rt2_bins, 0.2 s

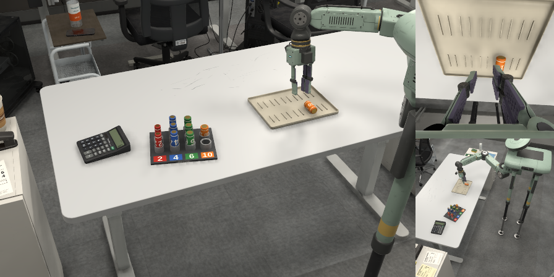R 704 66 97, -22 2 -98, 5 -100 -3, 33. Base. Camera -512 848 956, 75 -27 -61, -35 -94 -1

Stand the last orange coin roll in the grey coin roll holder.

0 133 108 119 124 143 125 186 128 128 128
